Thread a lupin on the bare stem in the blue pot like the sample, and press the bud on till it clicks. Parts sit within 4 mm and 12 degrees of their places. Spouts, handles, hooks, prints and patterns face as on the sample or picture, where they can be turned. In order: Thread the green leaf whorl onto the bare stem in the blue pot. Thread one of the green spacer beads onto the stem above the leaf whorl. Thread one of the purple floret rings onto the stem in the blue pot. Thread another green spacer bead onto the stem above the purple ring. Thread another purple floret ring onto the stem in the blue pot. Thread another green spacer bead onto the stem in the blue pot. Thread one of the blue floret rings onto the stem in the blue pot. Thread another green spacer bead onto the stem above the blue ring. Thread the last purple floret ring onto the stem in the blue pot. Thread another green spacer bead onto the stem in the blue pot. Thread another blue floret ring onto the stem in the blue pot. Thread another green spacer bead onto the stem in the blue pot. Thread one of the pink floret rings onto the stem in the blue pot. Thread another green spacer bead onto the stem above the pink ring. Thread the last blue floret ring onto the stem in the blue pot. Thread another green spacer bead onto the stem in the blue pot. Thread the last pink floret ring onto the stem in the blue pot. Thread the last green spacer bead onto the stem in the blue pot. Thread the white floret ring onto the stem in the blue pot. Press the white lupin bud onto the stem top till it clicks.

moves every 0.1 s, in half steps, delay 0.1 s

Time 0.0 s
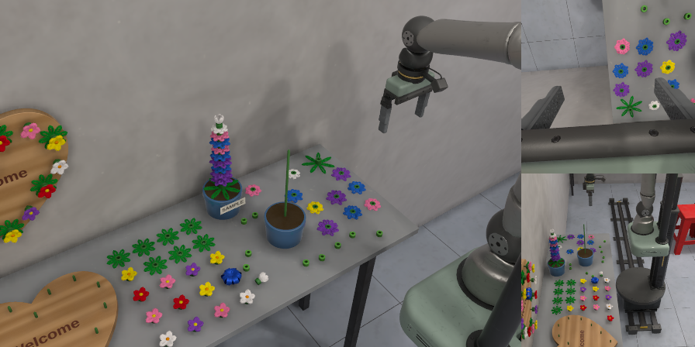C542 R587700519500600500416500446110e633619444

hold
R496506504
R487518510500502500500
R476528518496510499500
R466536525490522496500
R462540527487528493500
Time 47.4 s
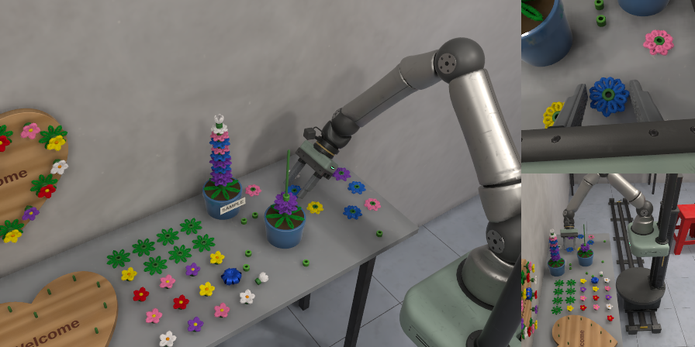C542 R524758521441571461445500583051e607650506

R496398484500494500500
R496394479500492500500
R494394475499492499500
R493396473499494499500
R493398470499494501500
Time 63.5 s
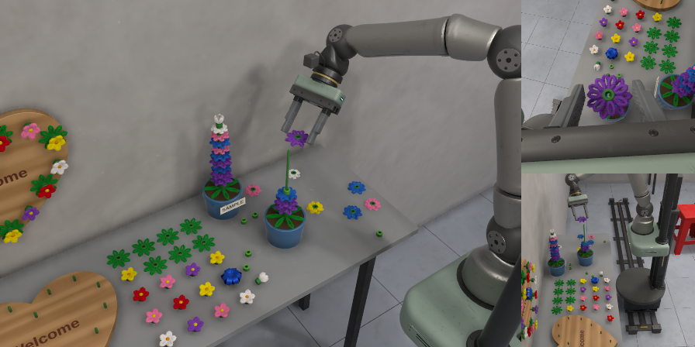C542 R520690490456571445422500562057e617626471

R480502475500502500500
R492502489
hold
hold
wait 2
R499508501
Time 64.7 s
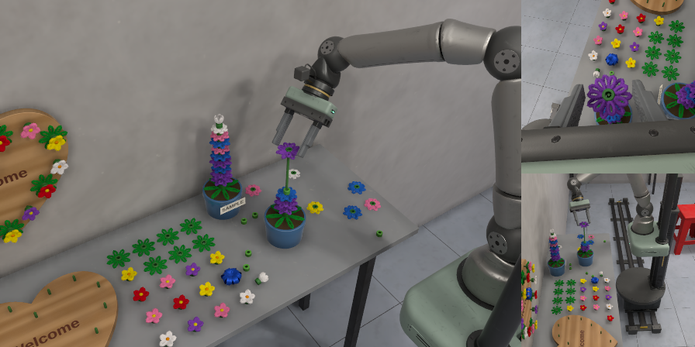C542 R516695485455571445422500563057e615626471

R500580500
R501588501
R500580500
R500566500
R500546500
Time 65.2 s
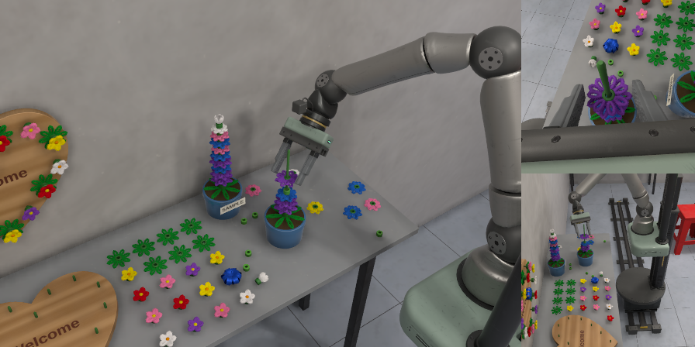C542 R516717485455571445422500563057e612630479

R500528500500500500510
R500512500
R500504500
hold
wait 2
R510492510
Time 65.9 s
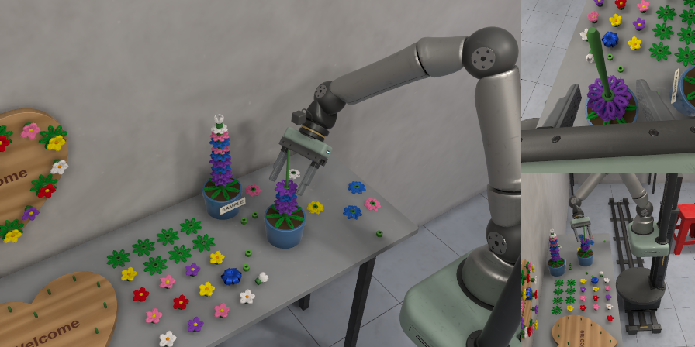C542 R516722485455571445422500563067e610632482

R523486520
R545482534500498500500
R568486540500496500500
R585502534500496500500
R592520521500494500460
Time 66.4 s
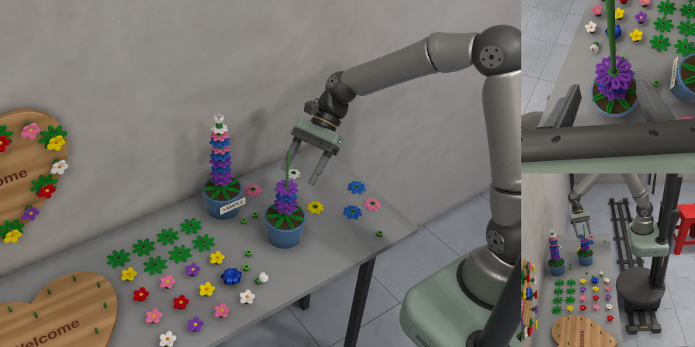C542 R526719492456571445422500562067e615630480

R593534509500494500500
R592544499500494500500
R586552490499492499500
R582558486499492499500
R578562482501494499500
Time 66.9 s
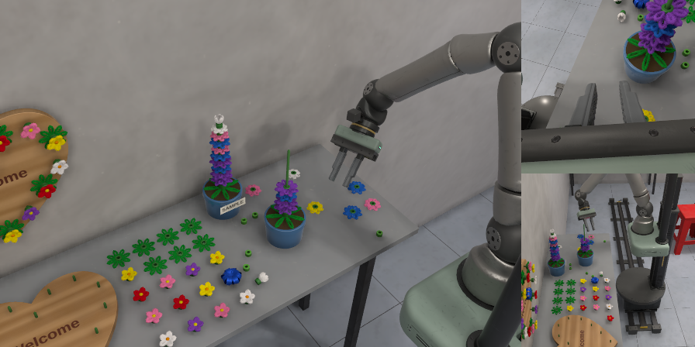C542 R551729494459570442418500557027e623628479

R575564479501494499500
R569568476500494500500
R565570475500494500500
R552566476
R540558483500496497500e511522542
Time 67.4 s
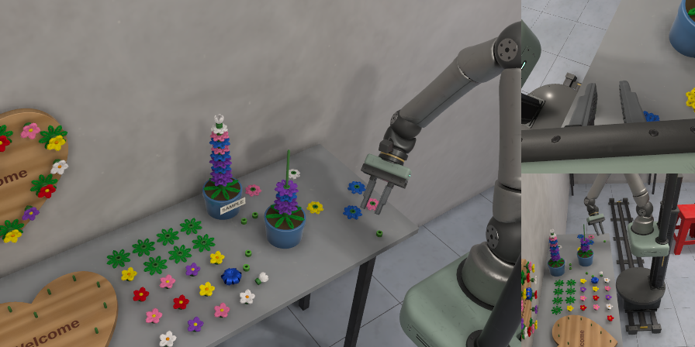C542 R571747488462570440415499553027e626630485

R525542489e508518534
R511526494
R503514497
hold
hold
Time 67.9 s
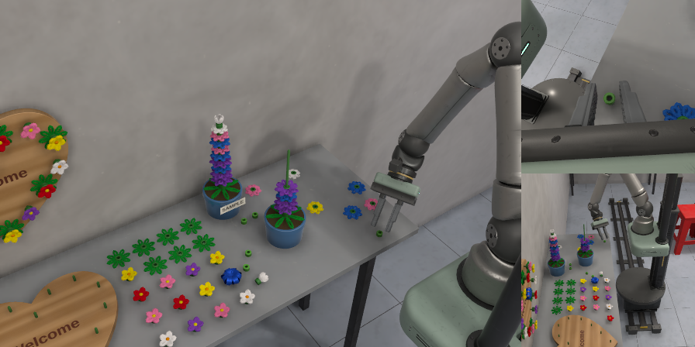C542 R577757485464571439414500551027e628635493

hold
R500510500
R500520500
R500522500
R499518501
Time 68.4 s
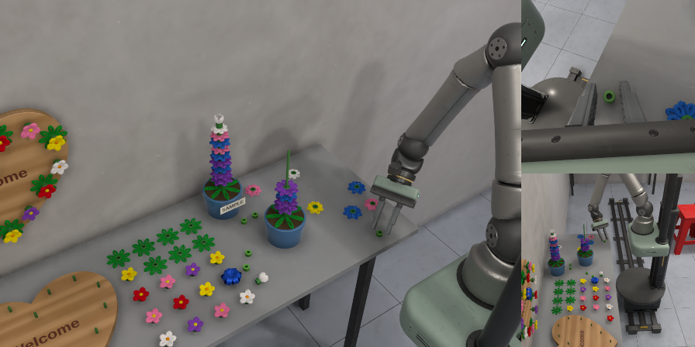C542 R577760485464571439414500551027e627636495

R500512500
R500504500500500500484
hold
hold
R500498500
R500496500500500500495
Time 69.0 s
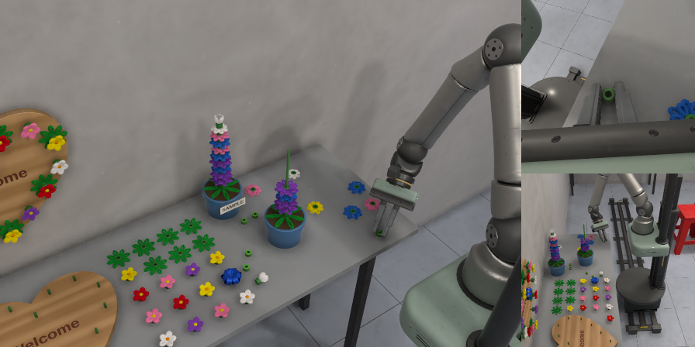C542 R577762485464571439414500551015e627638498

R499484501
R494466500
R484436499500504500500
R475412500500506500500
R463402500500508500500
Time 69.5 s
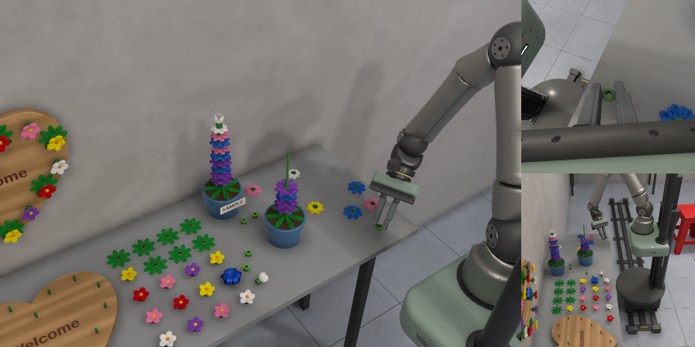C542 R576754485463571440415500553015e627633490

R455402500499508501500
R448404499499510501500
R443406500499510501500
R439406501499510501500
R436408501499512501500
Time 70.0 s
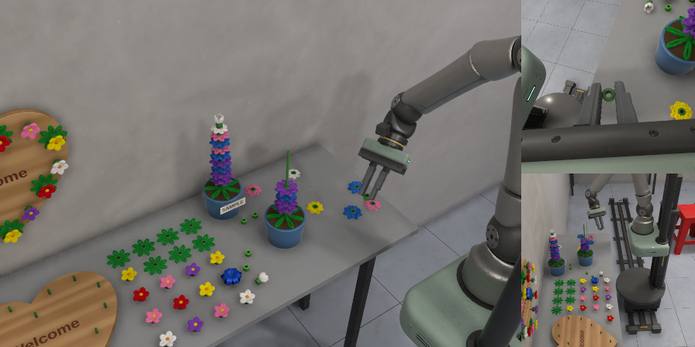C542 R563727485458571443420500559015e627623466

R434412501499512501500
R431414501499510501500
R425420501500510500500
R419424501501510501500
R414432501500510503500
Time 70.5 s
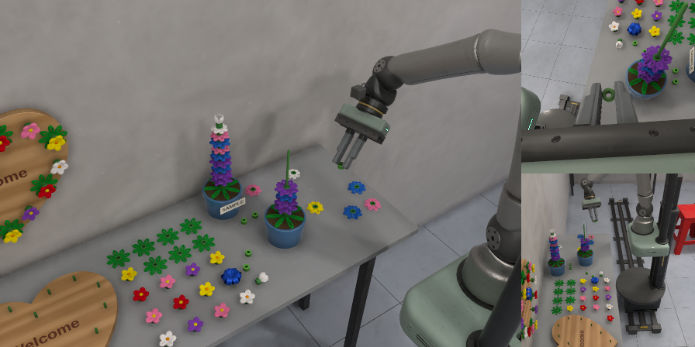C542 R544703485453571448426501567015e627621456

R411442501499510501500
R412460500500508500500
R421478500500506500500
R442492501
R465502501500502503500
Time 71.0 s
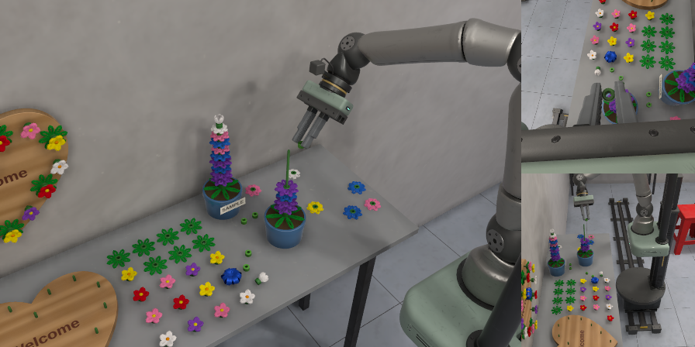C542 R521690485449571451431501573015e621623463

R486502500
hold
R500500500
hold
R500502500
R500508500
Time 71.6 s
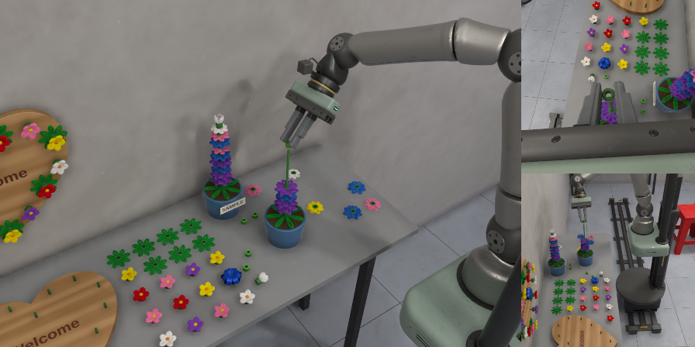C542 R516690485448571452432500573015e619624466

R501514501
R501518501
R500522500
R500540500
R500558500
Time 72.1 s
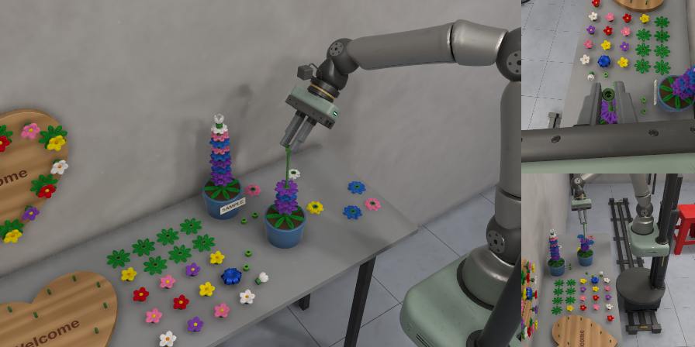C542 R516694485448570452432500573015e619624467

R499574501e491512534
R500582500e490516541
R501574501
R500562500
R500542500
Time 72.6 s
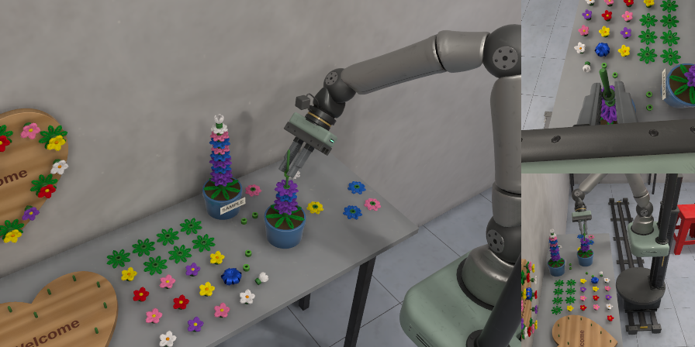C542 R516713485448570452432500573015e616628476

R500526500501500499511
hold
R500502500500500500500
hold
hold
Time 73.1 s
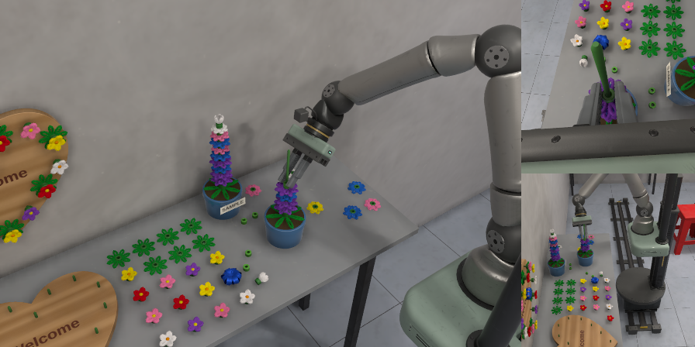C542 R516720485448571452432500573015e614629479

hold
hold
hold
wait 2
R513496510500500500531
R528494523
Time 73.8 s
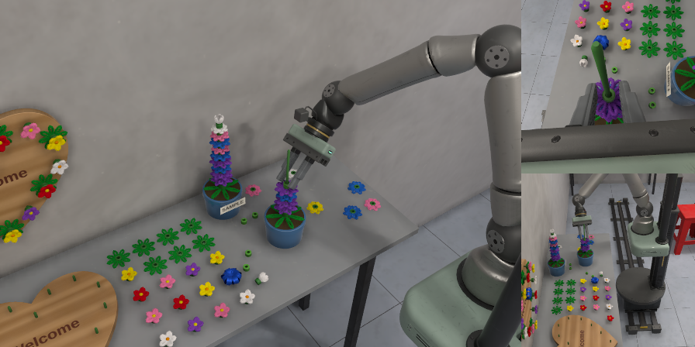C542 R516720486448571452432500573026e614629479

R552494535
R575498544
R589508544
R592522538
R589538530
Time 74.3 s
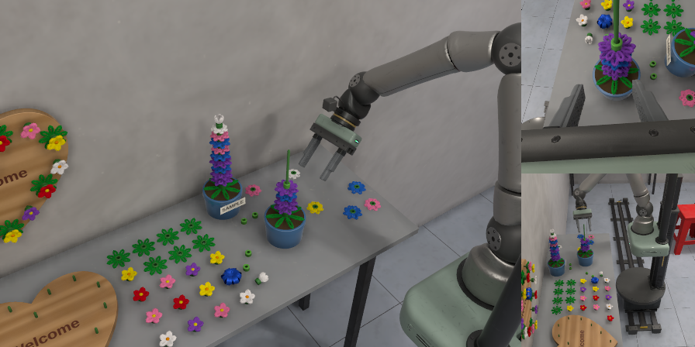C542 R535720496448571452432500573057e621627477

R586550524
R579562520
R572574518500498500500
R558584516
R545590514e514536568
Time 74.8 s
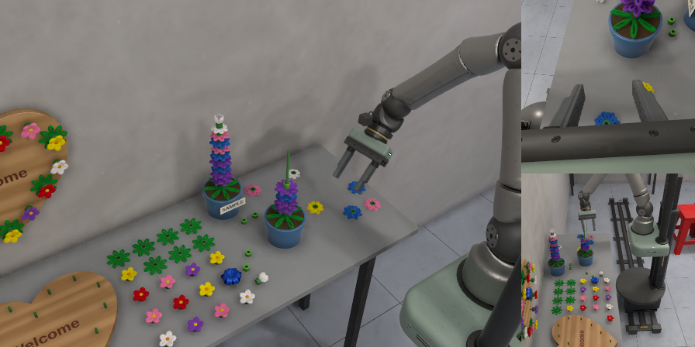C542 R557737502448570452431499573057e627629482

R530586510e510540569
R517576508e501540561
R506554506e497530542
R501532501e497518525
R500514500e499508510
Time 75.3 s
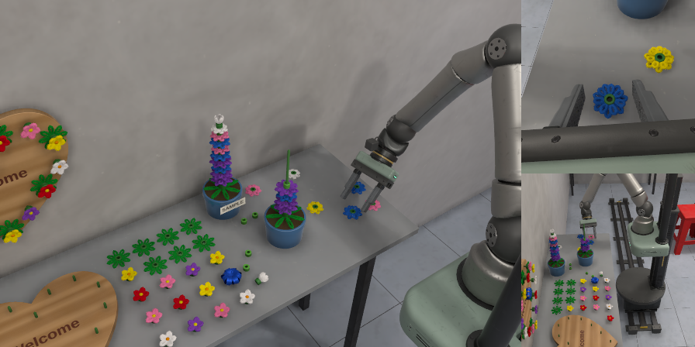C542 R563756505448570451431500573057e629639499

Re500502503
R500500500
hold
R500502500
R500510500
R500518500
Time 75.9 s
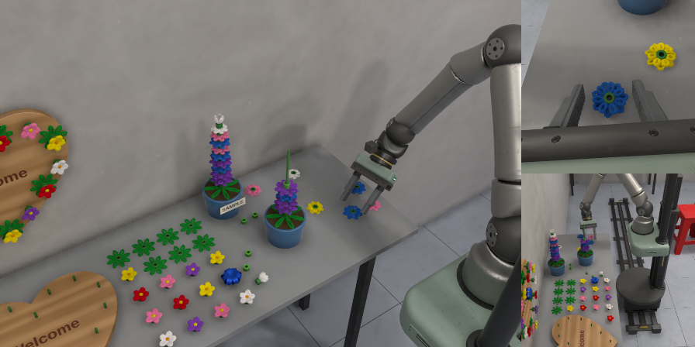C542 R563758505448571452431500573057e629640501

R500520500
R500518500
R500512500
R499506501500498500489
hold
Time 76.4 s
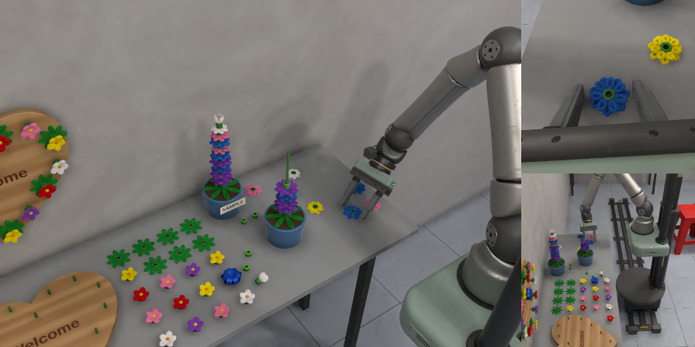C542 R563762505448570451431500573057e628643504

R500498500
hold
R499496499500500500494
R499486499
R497468497
